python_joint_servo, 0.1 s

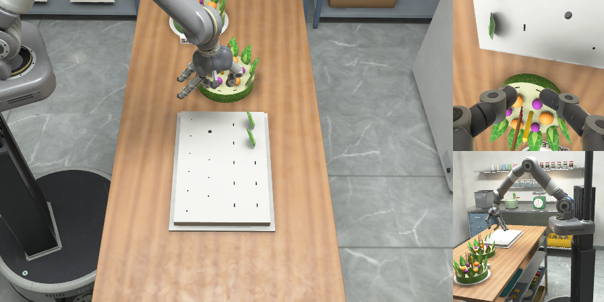R joints 12 34 -20 101 23 50 133, 620 -222 175, 25 12 -96, -91 36 -19, 25, tips 0 -25 176, 30 123 159, 0 23 178, -30 122 160. Torso joints 868. Base. Camera 182 -1234 1293, 25 55 -80, 92 -40 1
arm.servo_j([0.212, 0.587, -0.346, 1.759, 0.401, 0.878, 2.325])
arm.gripper.move(0.025)
arm.move_thumb(0.000, -0.025, 0.176)
arm.move_index(0.030, 0.123, 0.159)
arm.move_middle(0.000, 0.023, 0.178)
arm.move_ring(-0.030, 0.122, 0.160)
torso.move(0.868)
base.move(0.000, 0.000, 0.000)

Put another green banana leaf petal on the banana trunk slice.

arm.servo_j([0.290, 0.658, -0.353, 1.656, 0.397, 0.939, 2.264])
arm.gripper.move(0.026)
arm.move_thumb(0.000, -0.026, 0.176)
arm.move_index(0.030, 0.126, 0.156)
arm.move_ring(-0.030, 0.126, 0.156)
